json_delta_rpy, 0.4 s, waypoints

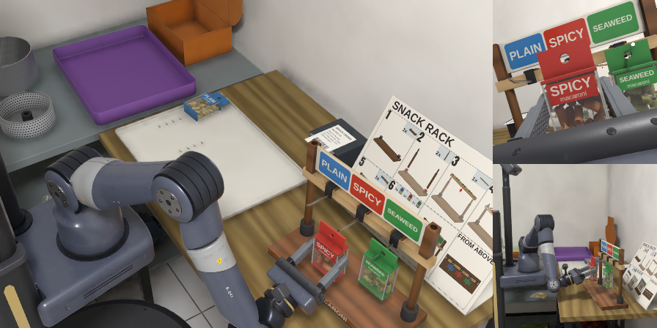R 341 -456 163, 94 -3 35, -3 -100 0, 64. Base. Camera -328 -943 1121, 50 55 -67, 74 -68 0

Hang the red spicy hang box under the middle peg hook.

{"arm": {"position": {"x": 12.9, "y": 0.7, "z": -1.3}, "rotation": {"roll": 0.1, "pitch": 0.0, "yaw": -0.5}, "grip": 0.56}}
